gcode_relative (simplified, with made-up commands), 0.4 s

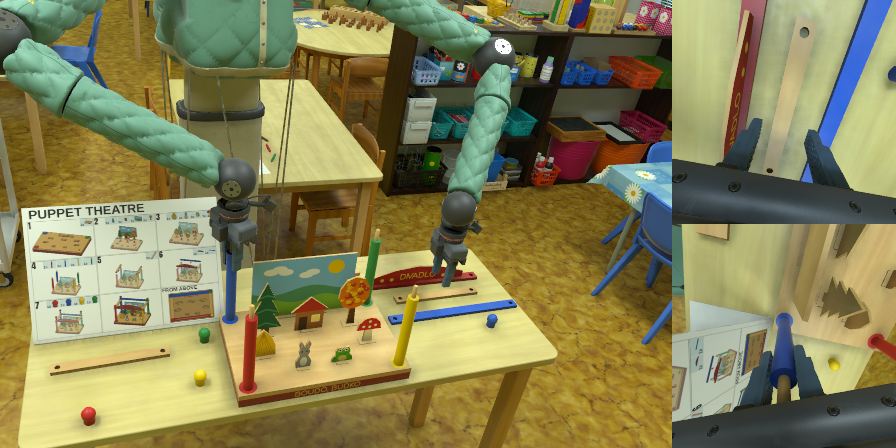R 713 -142 200, 0 0 -100, 92 40 -1, 23. L 711 423 71, 0 -1 -100, 100 -4 0, 50. Camera 1790 -391 1006, -77 35 -53, 35 93 11

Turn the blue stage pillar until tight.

T1 G91 G1 X0.0 Y0.0 Z-0.2 A0.2 B-0.2 C-46.5 S0.0
T2 G91 G1 X0.0 Y-0.1 Z0.0
